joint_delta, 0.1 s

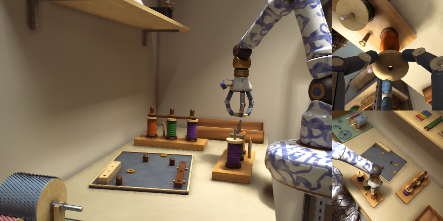R joints 44 15 -1 116 -1 49 32, 335 -274 987, -1 0 -100, 25 -97 0, 49, tips 0 -25 146, 27 17 146, -36 19 146. Torso joints 552. Base. Camera 258 1121 1189, 27 -95 -14, -96 -27 2

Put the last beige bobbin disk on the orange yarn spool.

R504513501498507494492485t500506498i491498498m513492497 B500500500
